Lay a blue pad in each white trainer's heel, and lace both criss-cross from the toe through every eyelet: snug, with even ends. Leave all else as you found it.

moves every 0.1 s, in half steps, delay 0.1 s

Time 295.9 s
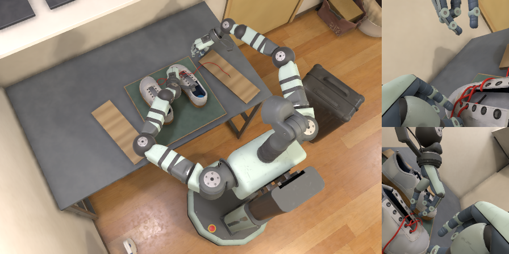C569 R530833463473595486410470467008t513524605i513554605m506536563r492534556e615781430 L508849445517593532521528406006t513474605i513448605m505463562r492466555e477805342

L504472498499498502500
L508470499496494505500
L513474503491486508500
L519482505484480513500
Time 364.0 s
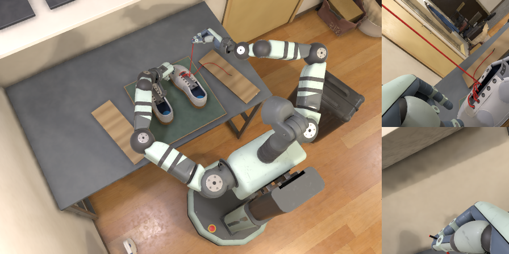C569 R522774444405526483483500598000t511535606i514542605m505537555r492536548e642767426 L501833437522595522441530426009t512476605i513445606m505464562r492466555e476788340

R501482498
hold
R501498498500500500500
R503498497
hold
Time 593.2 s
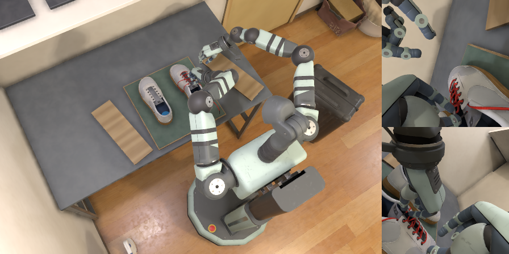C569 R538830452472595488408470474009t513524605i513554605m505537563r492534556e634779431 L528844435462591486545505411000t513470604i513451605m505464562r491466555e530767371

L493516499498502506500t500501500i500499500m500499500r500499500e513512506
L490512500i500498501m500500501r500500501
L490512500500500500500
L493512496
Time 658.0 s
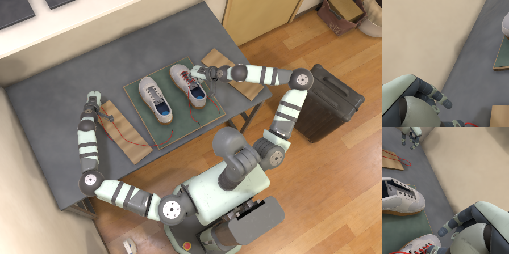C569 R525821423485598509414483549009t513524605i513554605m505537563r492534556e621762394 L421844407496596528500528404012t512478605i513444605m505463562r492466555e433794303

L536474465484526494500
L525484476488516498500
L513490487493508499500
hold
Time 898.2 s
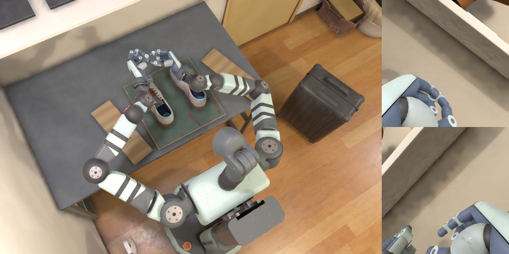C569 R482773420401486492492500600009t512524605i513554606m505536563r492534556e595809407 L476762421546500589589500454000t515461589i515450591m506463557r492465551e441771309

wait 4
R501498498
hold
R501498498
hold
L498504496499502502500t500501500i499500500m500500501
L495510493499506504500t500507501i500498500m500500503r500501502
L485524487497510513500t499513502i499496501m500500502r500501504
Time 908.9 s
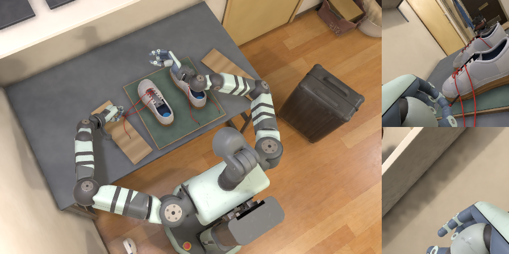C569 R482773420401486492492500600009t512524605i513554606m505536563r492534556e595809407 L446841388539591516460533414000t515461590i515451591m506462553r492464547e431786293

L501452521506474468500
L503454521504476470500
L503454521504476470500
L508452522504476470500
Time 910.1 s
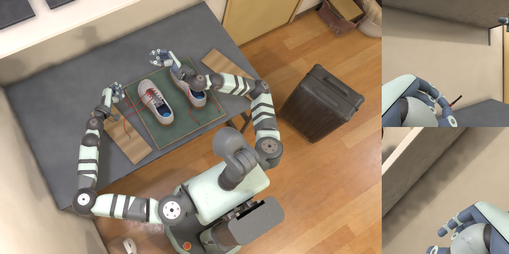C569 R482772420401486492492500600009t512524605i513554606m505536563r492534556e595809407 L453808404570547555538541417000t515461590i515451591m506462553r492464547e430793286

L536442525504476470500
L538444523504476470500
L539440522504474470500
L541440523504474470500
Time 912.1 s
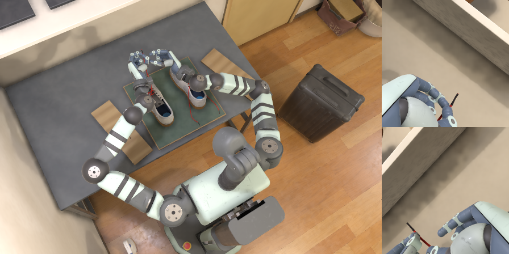C569 R482773420401486492492500600009t512524605i513554606m505536563r492534556e595809407 L476766421546500589589500454000t515461590i515451591m506462553r492464547e439778310

hold
hold
hold
hold
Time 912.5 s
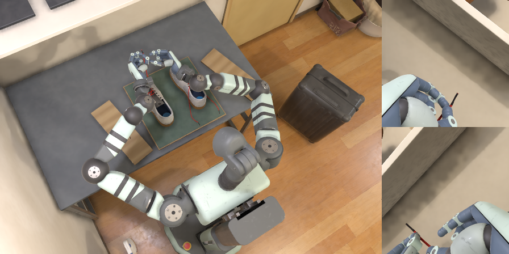C569 R482773420401486492492500600009t512524605i513554606m505536563r492534556e595809407 L477766421546500589589500454000t515461590i515451591m506462553r492464547e439778310

hold
hold
hold
hold
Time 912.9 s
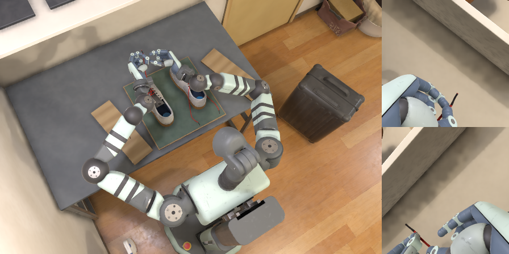C569 R482773420401486492492500600009t512524605i513554606m505536563r492534556e595809407 L476766421546500589589500454000t515461590i515451591m506462553r492464547e439778310

hold
hold
hold
hold
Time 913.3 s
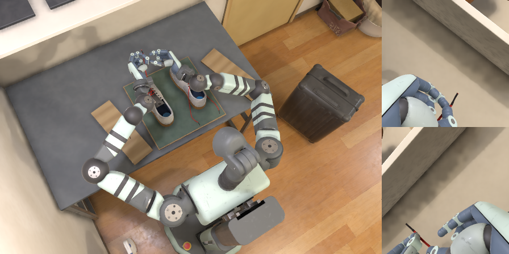C569 R482773420401486492492500600009t512524605i513554606m505536563r492534556e595809407 L476766421546500589589500454000t515461590i515451591m506462553r492464547e439778310

hold
hold
hold
hold
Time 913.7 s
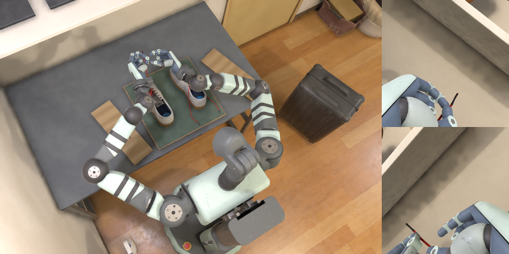C569 R482773420401486492492500600009t512524605i513554606m505536563r492534556e595809407 L476766421546500589589500454000t515461590i515451591m506462553r492464547e439778310

hold
hold
hold
hold
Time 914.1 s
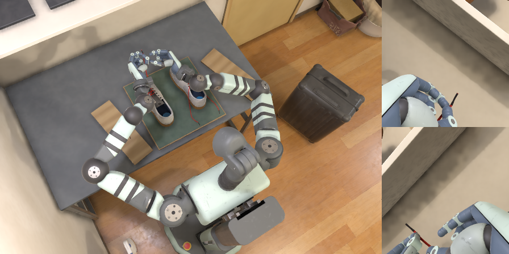C569 R482773420401486492492500600009t512524605i513554606m505536563r492534556e595809407 L476766421546500589589500454000t515461590i515451591m506462553r492464547e439778310

hold
R494504498
R485508496
R473514496
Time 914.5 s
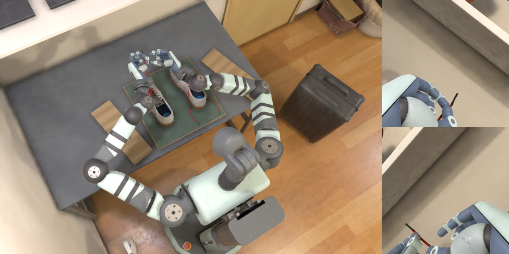C569 R482773420401486492492500600009t512524605i513554606m505536563r492534556e595810407 L477766421546500589589500454000t515461590i515451591m506462553r492464547e439778310

R465512495
R468508494
R477500494
R488496495
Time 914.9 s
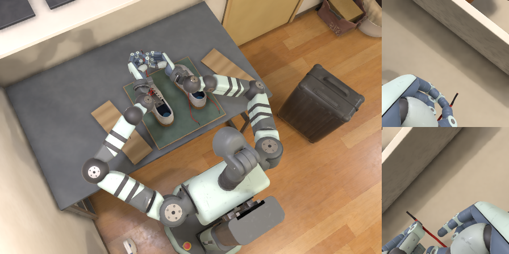C569 R475775420401486492492500600009t512524605i513554606m505536563r492534556e589810407 L476766421546500589589500454000t515461590i515451591m506462553r492464547e439778310

R497496497
hold
Lt501497498i501504499
Lt500498499i500502500m500500501
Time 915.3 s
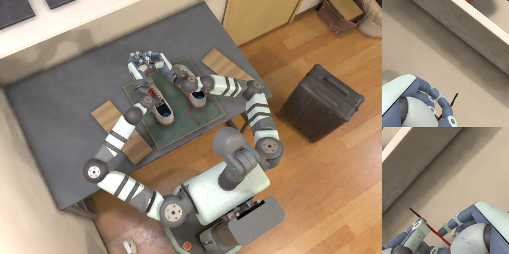C569 R474775420401486492492500600009t512524605i513554606m505536563r492534556e588810406 L476766421546500589589500454000t515461590i515451591m506462553r492464547e439778310

Rt501501499 Lm500501502r500500501
Li500502499r500500502
Lm500501502
hold
Lr500501501
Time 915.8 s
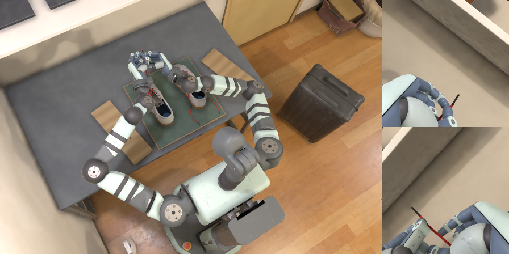C569 R474775420401486492492500600007t513525604i513554606m505536563r492534556e588810406 L476766421546500589589500454000t515462591i515451591m506463555r492464549e439778310

Rt500499501
Ri500498500
Rt500502501i501494500
Rt500505500i501494500
Rt500506500i500493500
Rt500506500i500493500
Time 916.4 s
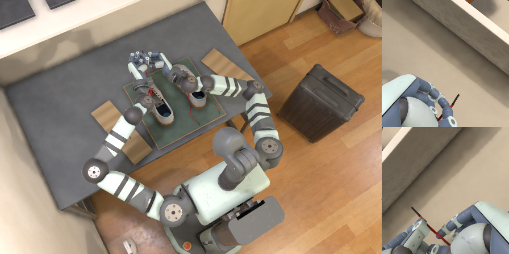C569 R474775420401486492492500600004t512526605i514550606m505536563r492534556e588810406 L476766421546500589589500454000t515462591i515451591m505463556r492465550e439778310

Rt500505500i501493499
Rt500505500 Li500503499
Rt500506500i501494498
Rt500506500 Lt501497498
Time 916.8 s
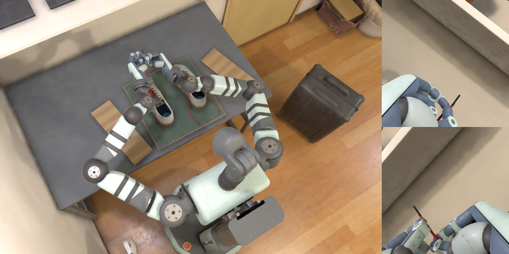C569 R474775420401486492492500600000t513533605i514542605m505536563r492534556e588810406 L476766421546500589589500454000t515462591i515451591m505463556r492465550e439778310

Rt500507499
Rt501507498i501495498m500500499
Rt501510497i501492497m500500498r500500498 Lt501496498r500499499
Rm500500497 Li501504498m500499499
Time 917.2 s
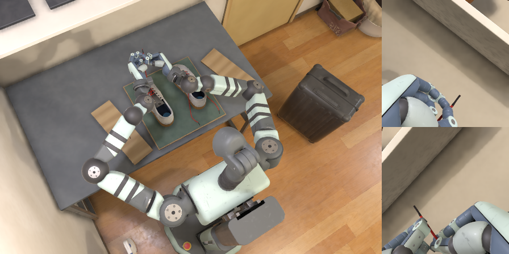C569 R474775420401486492492500600000t512533606i515540604m505536562r492534556e588810406 L476766421546500589589500454000t515462591i515451592m505463556r492465550e439778310

Rm500500497r500500497
Rm500500497
Rm500500497r500500498 Li500503499
Rr500500498 Lt500502503i499497506m500500501
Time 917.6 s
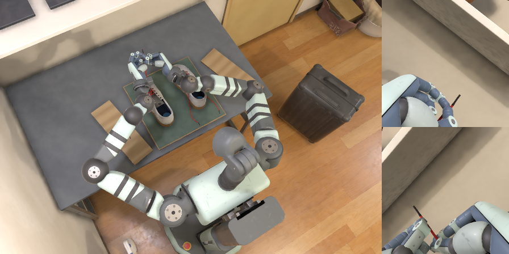C569 R474775420401486492492500600000t512533606i515540604m505536559r492534553e588810406 L476766421546500589589500454000t515462591i516451592m505462555r492464549e439778310

Rm500500498 Lt499517513i497481514m500501503r500501501
Rm500501498r500501498 Lt498537515i496469513m500500505r500501504
Lt496543509i499466505m500500505r500501505
Lt499530501i500479499m500500505r500501505
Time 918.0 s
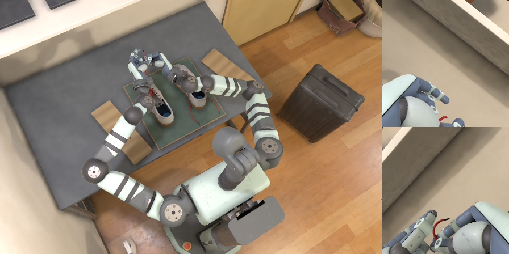C569 R474775420401486492492500600000t512533606i515540604m505537556r492534550e588810406 L476766421546500589589500454027t513485606i512427606m505463558r492465551e439778310

Lt500517497i501490498
Lt501508498i501496499
Lr500500501
Li500499500
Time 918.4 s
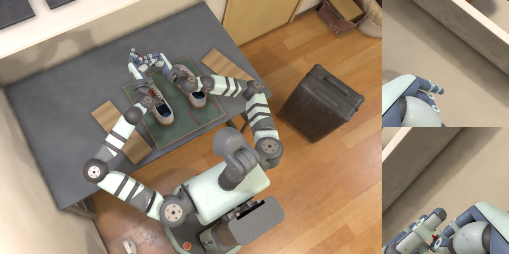C569 R474775420401486492492500600000t512533606i515540604m505537555r492535550e588810406 L476766421546500589589500454059t513509604i513411604m505463562r492466555e439778310

hold
hold
hold
R503500500 L501498496i500501500
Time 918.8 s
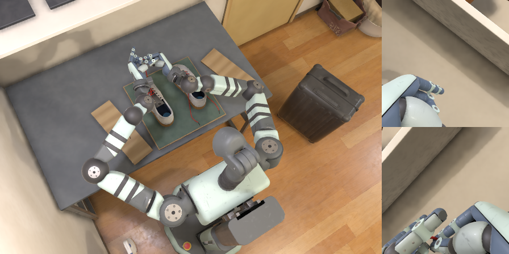C569 R474775420401486492492500600000t512533606i515540604m505537555r492535550e588810406 L476766421546500589589500454060t513510603i513412604m505463562r492466556e439778310

R507502511503500497500 L496498483t500497501i500504501
R512506526504498493500 L486500470502502501500t500493501i500507501
R523508548509496486500e530494504 L475508458501506508500t500490501i500507500
R530514567512494482500e536490504 L467522455498512519500t500489500i500507499
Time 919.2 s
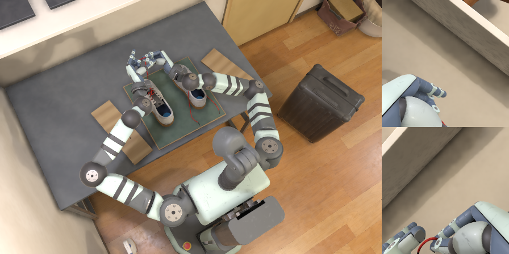C569 R475776423401490491491498600000t512533606i515540604m505537555r492535550e589809407 L474766417547500588588501453052t513506604i513420607m505463562r492466556e437778307

R536518585515492476500e540480505 L468532463497518526500t500489500i500506499
R540518590516492474500 L472538477499524530500t500489500i500506499
R540522590516492474500 L476540485497524532500t500489500i500508500
R538526583517492473500 L475538487498524534500t500489500i500510500
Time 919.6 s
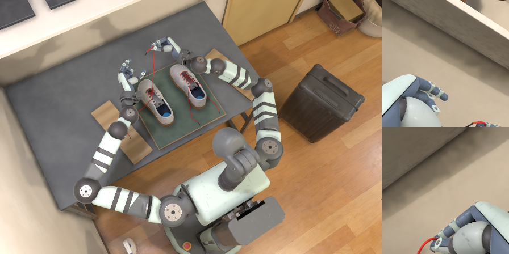C569 R482781441401508486485489598000t512533606i515540604m505537555r492535550e597806407 L468773411557511581580517442034t513493605i513428605m505463562r492466556e432783295

R532530565519490471500 L476538485499524533500t500490500i500511500
R527534546519490471500 L476538485499524533500t500491500i500511500
R518538528519492471500 L476540485497524532500t500491500i500506500
R514540517519492471500 L477540487497524532500t500497500i500506500
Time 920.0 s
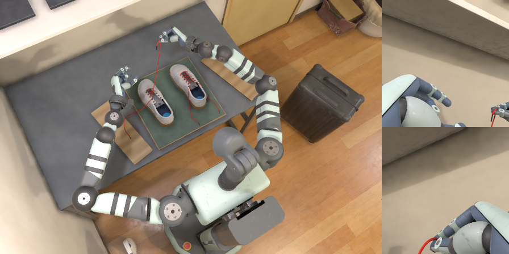C569 R489788453406529482475481595000t512533606i515540604m505537555r492535550e600800408 L463782408565526571563533430016t513481605i513441606m505463562r492466556e431788288

R512544510517492470500 L479538488499524533500t500497500
R510546503517490470500 L482538490498524534500t500498499i500505499
R508546499519490471500e489494501 L486538491498524534500t500492498i501508498m500500498r500500498
R507548498519490471500 L489540494497524532500t500499500i499500500m499500500r499500500e500508513
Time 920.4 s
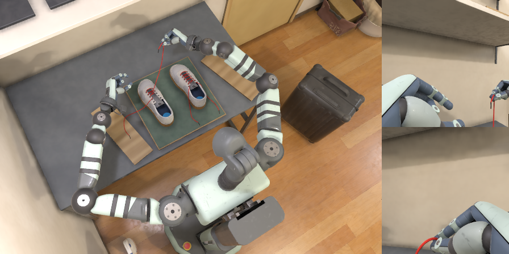C569 R491799456416551481465476590000t512533606i515540604m505537555r492535550e600796408 L458791406568543559541545421009t513477604i513446605m506463562r492466556e430789286

R507548495519492471500 L491540498497522532500t500498500i500502500r500500499e502502520
R507546495519492471500 L493542499497522532500t499502501i499496501m500500501r500500501e504496524
R508546496519492471500 L496540499499524533500e504494527
R507546495519490471500 L500542500498524534500
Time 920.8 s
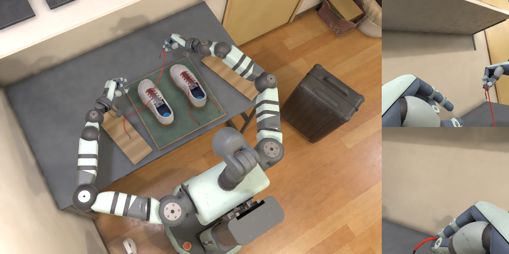C569 R492808455428567484455473585000t511533606i515539604m505537555r492535550e599795408 L456799405566557549519550416006t513474604i513448605m505463562r492466555e431789289

R505548491519490471500 L502544504498522534500t500501500i500499500
R503548484519490471500 L505542507499522533500
R502546473520492470500 L509544508497524532500
R497544463519492471500 L512544510499524533500
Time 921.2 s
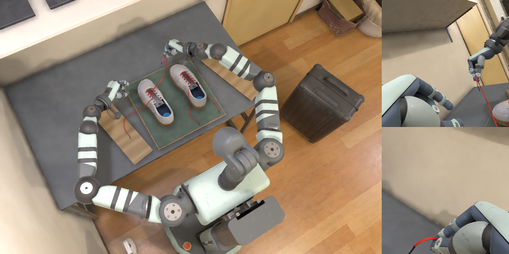C569 R493820453447584490442473577000t511533606i515539604m505537555r492535550e596792408 L456810406556574537490551415009t512476604i513446605m505463562r492466555e432787295

R493542452517492473500 L514544511499524533500
R489536444515492476500 L515548513498522534500
R488530439512494479500 L517548514498522534500
R490526437512494482500 L517546514497522532500
